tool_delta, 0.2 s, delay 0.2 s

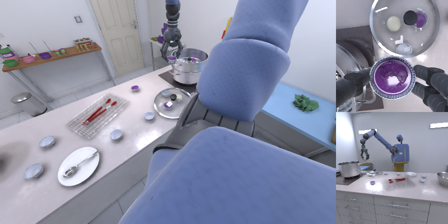R 27 336 818, 0 100 0, -88 0 -47, 65, tips 0 -45 177, 15 43 178, -15 42 178. Base. Head -62 48. Camera 664, 0 75 66, 100 0 0

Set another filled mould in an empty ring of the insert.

R487395496501500528485t500508499i500493499m500494499 B500500500 E501500
